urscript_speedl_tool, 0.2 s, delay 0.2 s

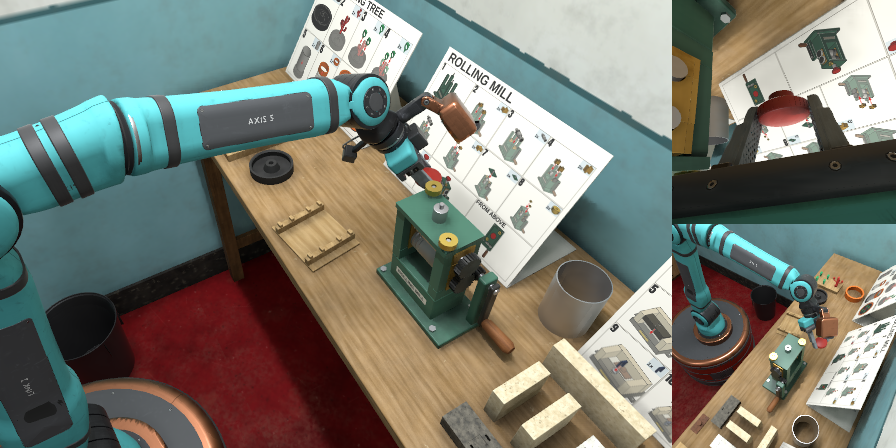R 168 635 709, 61 79 7, -12 0 99, 48. Camera 800, 0 73 68, 100 0 0

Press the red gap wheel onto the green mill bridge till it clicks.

speedl(in_tool([-0.087, -0.117, -0.166, -0.12, 0.01, -0.16]), a=5)
rq_move(167)
